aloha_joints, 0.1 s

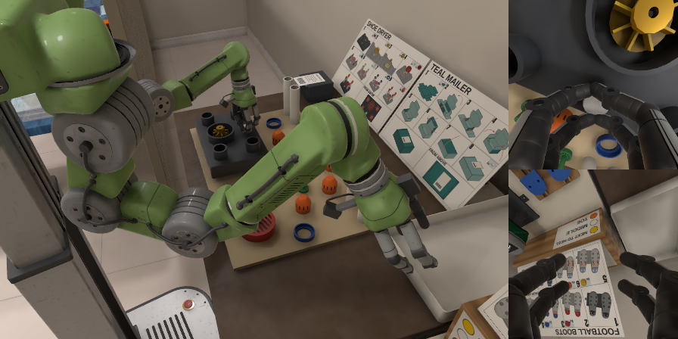R joints 39 -21 83 79 130 134 41, 448 -492 338, 44 -36 -82, 62 78 0, 60, tips 18 -38 147, 18 38 147, -18 38 147, -18 -38 147. L joints 14 -5 65 41 48 -124 -49, 532 289 91, 4 -8 -100, -19 98 -8, 0, tips 21 2 142, 18 -7 145, -18 -3 143, -18 7 144. Torso joints 704. Base. Camera 64 -731 839, 33 69 -65, 88 -47 -6
[0.248, -0.085, 1.132, 0.713, 0.845, -2.168, -0.853, 0.00, 0.021, 0.002, 0.142, 0.018, -0.007, 0.145, -0.018, -0.003, 0.143, -0.018, 0.007, 0.144, 0.673, -0.375, 1.448, 1.372, 2.275, 2.331, 0.707, 0.48, 0.018, -0.038, 0.147, 0.018, 0.038, 0.147, -0.018, 0.038, 0.147, -0.018, -0.038, 0.147, 0.704, 0.000, 0.000, 0.000]

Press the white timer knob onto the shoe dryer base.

[0.247, -0.098, 1.153, 0.718, 0.852, -2.184, -0.841, 0.00, 0.018, -0.022, 0.125, 0.018, 0.035, 0.111, -0.018, 0.035, 0.111, -0.018, -0.033, 0.112, 0.677, -0.379, 1.451, 1.376, 2.276, 2.334, 0.703, 0.48, 0.018, -0.038, 0.147, 0.018, 0.038, 0.147, -0.018, 0.038, 0.147, -0.018, -0.038, 0.147, 0.704, 0.000, 0.000, 0.000]
